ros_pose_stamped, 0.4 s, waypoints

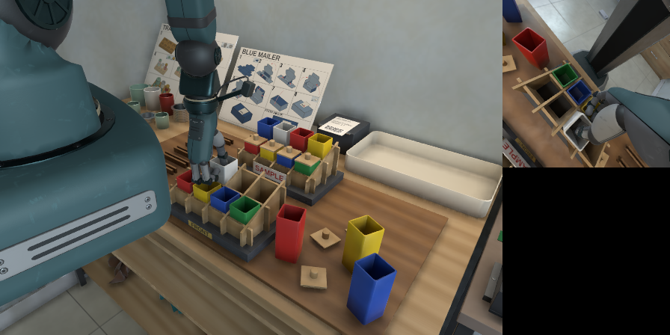R 403 198 119, 56 16 -81, -78 -23 -58, 14, tips 15 38 124, 23 66 102, 4 68 109. Base. Camera 19 -326 498, 57 64 -51, 75 -67 0
pose: {position: {x: 0.4026, y: 0.1977, z: 0.1187}, orientation: {x: -0.762, y: 0.571, z: -0.186, w: 0.242}}
gripper: {position: 0.0137}
thumb: {thumb_x: 0.0150, thumb_y: 0.0383, thumb_z: 0.1240}
index: {index_x: 0.0235, index_y: 0.0662, index_z: 0.1019}
middle: {middle_x: 0.0038, middle_y: 0.0678, middle_z: 0.1089}
base: {forward: 0.0000, left: 0.0000, turn_left: 0.000}

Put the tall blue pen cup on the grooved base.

pose: {position: {x: 0.4045, y: 0.1578, z: 0.1649}, orientation: {x: -0.693, y: 0.653, z: -0.213, w: 0.220}}
thumb: {thumb_x: 0.0148, thumb_y: 0.0384, thumb_z: 0.1240}
index: {index_x: 0.0234, index_y: 0.0667, index_z: 0.1019}
middle: {middle_x: 0.0038, middle_y: 0.0683, middle_z: 0.1089}
